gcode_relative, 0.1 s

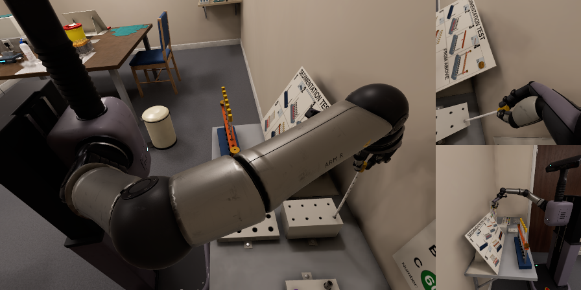R 609 -209 1086, 0 0 -100, 92 39 0, 4, tips 13 30 104, 19 45 105, 5 48 105, -8 34 50. Base. Camera 310 -466 1437, 4 74 -67, 99 -14 -9

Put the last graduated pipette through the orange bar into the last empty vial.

G91 G1 X-3.3 Y4.3 Z14.1 A0.0 B0.0 C0.0 S0.0
M100 (ring) 0.0 0.5 -1.4
